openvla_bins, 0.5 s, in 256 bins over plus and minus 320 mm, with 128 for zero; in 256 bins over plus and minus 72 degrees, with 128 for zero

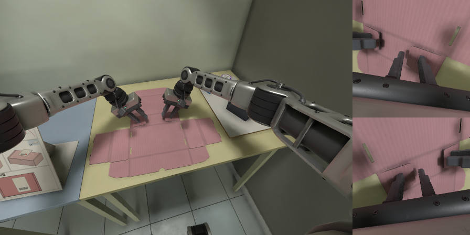R -39 -13 659, -44 67 59, -87 -18 -45, 30. L -154 4 643, 45 54 71, -87 44 21, 30. Base. Head -10 47. Camera 502, 0 -68 -73

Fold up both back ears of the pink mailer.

133 120 121 129 132 124 70 122 122 119 127 124 132 69 128 128 128 128 128
